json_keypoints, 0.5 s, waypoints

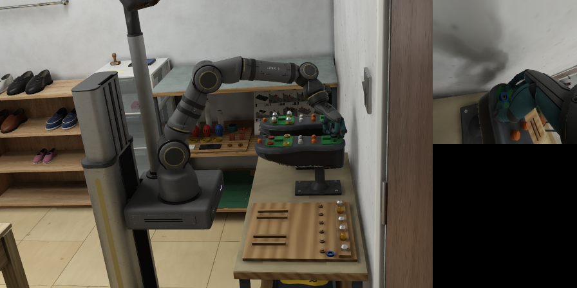R 567 51 170, 1 -2 -100, 64 -77 2, 16, tips 14 19 90, 14 57 91, 6 38 54. Base. Camera 515 -1448 790, -20 90 -38, 98 17 -11
{"arm": {"points": [565.6, 53.5, 290.3, 555.3, 65.0, 169.9, 578.3, 37.6, 170.7], "thumb": [13.5, 19.2, 90.1], "index": [14.2, 57.5, 91.2], "middle": [5.5, 37.6, 54.0]}, "base": [0.0, 0.0, 0.000]}

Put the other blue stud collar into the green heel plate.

{"arm": {"points": [560.8, -5.7, 313.5, 553.1, 3.9, 193.2, 570.9, -20.0, 193.8], "thumb": [14.5, 22.5, 89.2], "index": [15.2, 54.4, 90.2], "middle": [5.5, 36.4, 60.1]}, "base": [0.1, 0.1, 0.000]}
